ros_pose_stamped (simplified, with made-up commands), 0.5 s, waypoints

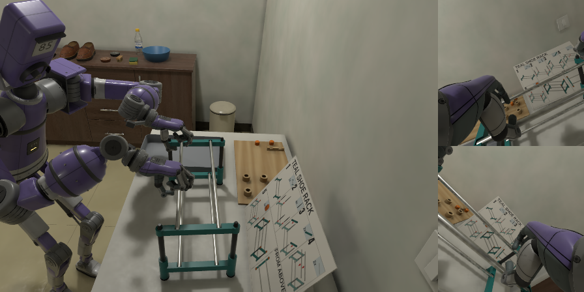R 711 -54 241, 43 -5 -90, 82 43 37, 15, tips 17 25 107, 17 68 108, 7 43 74, -10 40 66. L 605 149 240, 43 -1 -90, -82 -43 -38, 15, tips 18 -26 106, 18 -68 108, 7 -43 74, -10 -40 66. Base. Camera 1036 -598 830, -30 77 -56, 92 39 4
right_pose: {position: {x: 0.7115, y: -0.0544, z: 0.2407}, orientation: {x: 0.524, y: 0.822, z: 0.098, w: 0.200}}
right_gripper: {position: 0.0154}
right_thumb: {thumb_x: 0.0175, thumb_y: 0.0253, thumb_z: 0.1067}
right_index: {index_x: 0.0171, index_y: 0.0681, index_z: 0.1075}
right_middle: {middle_x: 0.0066, middle_y: 0.0432, middle_z: 0.0738}
right_ring: {ring_x: -0.0097, ring_y: 0.0404, ring_z: 0.0661}
left_pose: {position: {x: 0.6052, y: 0.1485, z: 0.2398}, orientation: {x: -0.825, y: 0.521, z: -0.188, w: 0.110}}
left_gripper: {position: 0.0151}
left_thumb: {thumb_x: 0.0176, thumb_y: -0.0255, thumb_z: 0.1060}
left_index: {index_x: 0.0175, index_y: -0.0679, index_z: 0.1075}
left_middle: {middle_x: 0.0066, middle_y: -0.0434, middle_z: 0.0737}
left_ring: {ring_x: -0.0099, ring_y: -0.0399, ring_z: 0.0658}
base: {forward: 0.0000, left: 0.0000, turn_left: 0.000}

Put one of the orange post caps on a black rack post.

right_pose: {position: {x: 0.7115, y: -0.0545, z: 0.2487}, orientation: {x: 0.525, y: 0.822, z: 0.100, w: 0.198}}
right_gripper: {position: 0.0156}
right_thumb: {thumb_x: 0.0174, thumb_y: 0.0252, thumb_z: 0.1067}
right_index: {index_x: 0.0169, index_y: 0.0682, index_z: 0.1076}
right_middle: {middle_x: 0.0065, middle_y: 0.0432, middle_z: 0.0739}
right_ring: {ring_x: -0.0097, ring_y: 0.0404, ring_z: 0.0662}
left_pose: {position: {x: 0.6053, y: 0.1485, z: 0.2478}, orientation: {x: -0.825, y: 0.521, z: -0.188, w: 0.110}}
left_gripper: {position: 0.0239}
left_thumb: {thumb_x: 0.0176, thumb_y: -0.0175, thumb_z: 0.1170}
left_index: {index_x: 0.0145, index_y: -0.0789, index_z: 0.1205}
left_middle: {middle_x: 0.0066, middle_y: -0.0436, middle_z: 0.0735}
left_ring: {ring_x: -0.0099, ring_y: -0.0400, ring_z: 0.0654}
base: {forward: 0.0002, left: 0.0002, turn_left: 0.000}
